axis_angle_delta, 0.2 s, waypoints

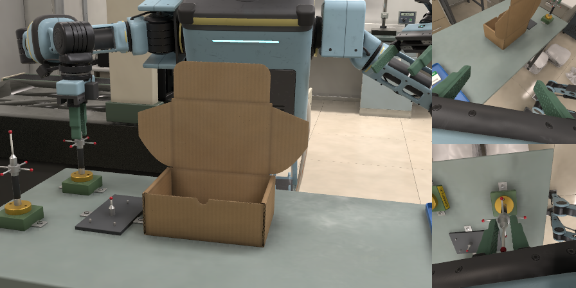R 459 -342 138, 1 -1 -100, -100 -3 -1, 22. L 356 346 288, 45 -64 -63, -86 -50 -10, 110. Base. Camera 1568 142 452, -95 -15 -28, -16 99 1

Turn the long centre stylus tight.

right position: 0.0 0.0 0.0; rotation: 0.01 0.01 1.00 27.0
left position: 0.0 0.0 0.0
base: 0.0 0.0 0.0
